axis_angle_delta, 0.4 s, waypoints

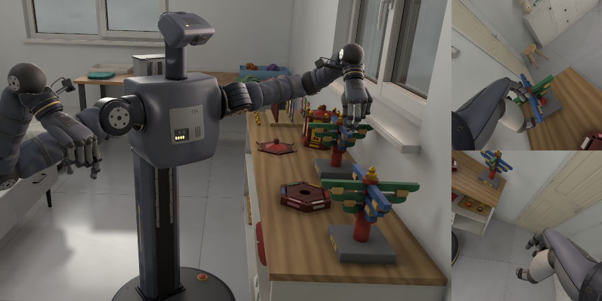R 341 -401 332, 0 0 -100, 82 57 0, 29, tips 15 16 125, 15 77 126, 7 43 74, -10 40 66, -22 39 59. L 460 365 355, 1 0 -100, -81 58 -1, 42, tips 15 -18 124, 24 -75 125, 6 -75 125, -10 -41 65, -22 -40 59. Base. Camera 1184 -626 694, -76 55 -35, 58 81 3

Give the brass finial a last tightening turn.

right position: 0.0 0.0 0.0; thumb: 0.0 0.0 0.0; middle: 0.0 0.0 0.0; ring: 0.0 0.0 0.0; little: 0.0 0.0 -0.1
left position: -9.3 2.6 -1.6; rotation: 0.10 0.53 0.84 1.3; gripper: 4.2; thumb: 0.0 0.0 0.0; index: 0.0 0.0 0.0; middle: 0.0 0.0 0.0; ring: 0.0 0.1 0.1; little: 0.1 0.0 0.1
base: 0.0 0.0 0.0
